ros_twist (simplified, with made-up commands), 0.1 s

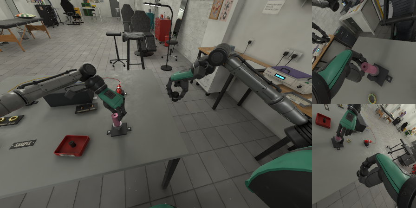R 480 -255 995, 0 -1 -100, 82 58 0, 23, tips 15 28 124, 24 65 126, 6 66 126, -10 43 56, -22 42 51. L 534 10 887, 1 -1 -100, 63 77 0, 2, tips 5 -42 119, 25 -64 126, 6 -55 122, -10 -42 57, -22 -42 52. Base. Head -20 34. Camera 144 -31 1292, 69 -27 -67, -33 -94 4

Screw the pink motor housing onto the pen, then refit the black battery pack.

right_twist: {linear: {x: 0.000, y: 0.000, z: 0.000}, angular: {x: 0.00, y: 0.00, z: 0.00}}
right_gripper: {position: 0.008}
right_thumb: {thumb_x: 0.000, thumb_y: 0.000, thumb_z: 0.000}
right_index: {index_x: 0.000, index_y: 0.000, index_z: 0.000}
right_middle: {middle_x: 0.000, middle_y: 0.000, middle_z: 0.000}
right_ring: {ring_x: 0.000, ring_y: 0.000, ring_z: 0.000}
right_little: {little_x: 0.000, little_y: 0.000, little_z: 0.000}
left_twist: {linear: {x: 0.000, y: 0.000, z: 0.000}, angular: {x: 0.00, y: 0.00, z: 0.00}}
left_gripper: {position: 0.039}
left_thumb: {thumb_x: -0.003, thumb_y: 0.037, thumb_z: 0.002}
left_index: {index_x: -0.007, index_y: -0.035, index_z: 0.001}
left_middle: {middle_x: 0.007, middle_y: -0.025, middle_z: 0.000}
left_ring: {ring_x: 0.001, ring_y: -0.003, ring_z: -0.028}
left_little: {little_x: -0.002, little_y: -0.010, little_z: -0.004}
cmd_vel: {linear: {x: 0.001, y: 0.001}, angular: {z: 0.01}}
head: {pan: 0.00, tilt: 0.00}
